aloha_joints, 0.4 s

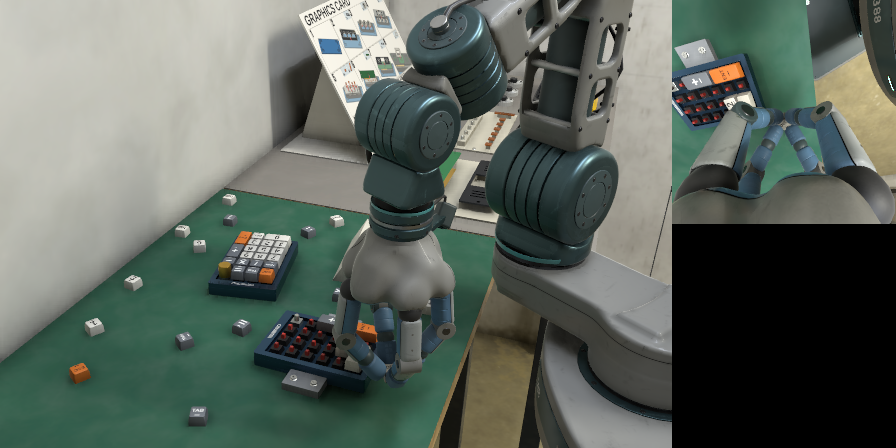R joints 52 -93 -10 136 0 54 -61, 347 29 53, 0 0 -100, -20 98 0, 11, tips 0 -14 156, 15 0 156, 0 16 156, -15 0 157. Torso joints 528. Base. Camera 405 638 530, 0 -89 -46, -100 -1 1
[0.907, -1.618, -0.173, 2.373, -0.001, 0.935, -1.062, 0.07, 0.000, -0.014, 0.156, 0.015, 0.000, 0.156, 0.000, 0.016, 0.156, -0.015, 0.000, 0.157, 0.528, 0.000, 0.000, 0.000]

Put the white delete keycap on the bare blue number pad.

[0.996, -1.488, -0.194, 2.347, -0.003, 0.987, -1.968, 0.00, 0.000, -0.009, 0.154, 0.004, 0.000, 0.151, 0.000, 0.006, 0.151, -0.004, 0.000, 0.151, 0.528, 0.000, 0.000, 0.000]
